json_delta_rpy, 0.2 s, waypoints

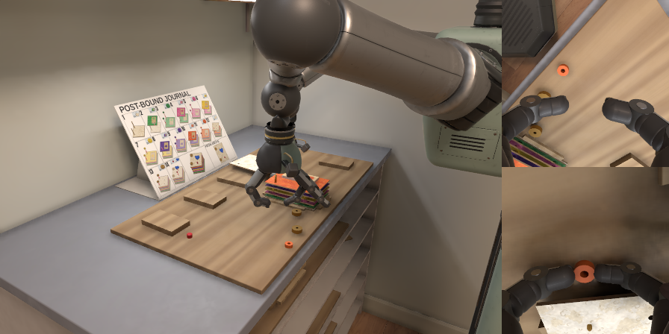R 561 -141 872, 1 0 -100, 18 98 0, 15, tips 0 -18 128, 23 101 130, 0 15 130, -23 100 131. L 374 283 990, -1 0 -100, 77 64 -1, 28, tips 0 24 129, 23 -101 130, 0 -22 131, -23 -103 129. Base. Camera 49 948 1373, 47 -80 -37, -86 -51 1

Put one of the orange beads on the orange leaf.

{"right": {"position": {"x": -0.2, "y": -0.5, "z": -0.2}, "grip": 0.00, "thumb": {"thumb_x": 0.0, "thumb_y": 1.6, "thumb_z": -0.4}, "index": {"index_x": 0.0, "index_y": -5.9, "index_z": 4.9}, "middle": {"middle_x": 0.0, "middle_y": -3.7, "middle_z": -1.5}, "ring": {"ring_x": 0.0, "ring_y": -3.6, "ring_z": 2.9}}, "left": {"position": {"x": 0.0, "y": -0.1, "z": 0.1}, "thumb": {"thumb_x": 0.0, "thumb_y": 0.4, "thumb_z": -0.3}, "index": {"index_x": 0.0, "index_y": -1.5, "index_z": -1.1}, "middle": {"middle_x": 0.0, "middle_y": 0.6, "middle_z": 0.3}}, "base": {"forward": -0.1, "left": 0.0, "turn_left": 0.0}}
